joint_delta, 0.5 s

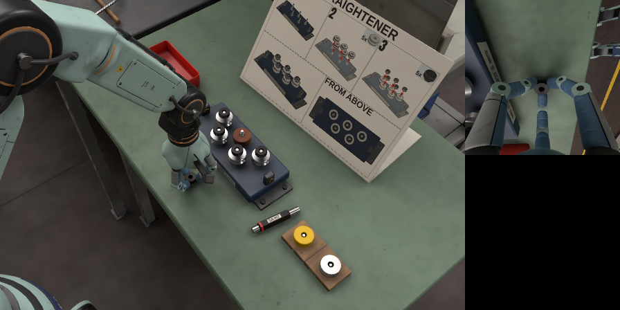R joints 2 26 114 1 32 -138, 427 -12 16, 0 0 -100, -72 70 0, 20, tips 0 -19 146, 15 8 146, -16 9 146. Torso joints 267. Base. Camera 108 -456 876, 41 40 -82, 70 -72 -1

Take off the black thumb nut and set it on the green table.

R500502500501499499518t500491500i509505501m492505501 B500500500
